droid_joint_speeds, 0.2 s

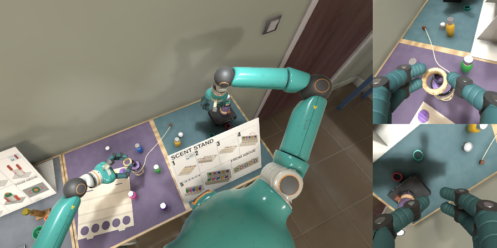R joints 138 85 -102 113 109 -80 2, 472 -257 242, 17 3 -98, 64 76 13, 14, tips 0 -16 145, 12 15 146, -12 15 146. L joints 69 93 -48 118 -55 43 -145, 476 185 179, 26 -72 -65, -97 -18 -19, 29, tips 0 24 145, 12 -19 146, -12 -23 147. Torso joints 434. Base. Camera 81 98 1022, 42 -24 -87, -54 -84 -3

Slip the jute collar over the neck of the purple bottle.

[0.00, 0.00, 0.00, 0.00, 0.00, 0.00, 0.00, 0.89, 0.000, 0.000, 0.000, 0.000, 0.000, 0.000, 0.000, 0.000, 0.000, 0.06, -0.13, -0.07, 0.06, -0.24, -0.07, 0.23, 0.80, 0.000, 0.000, 0.000, 0.000, 0.000, 0.000, 0.000, 0.000, 0.000, 0.000, 0.000, 0.000, 0.00]
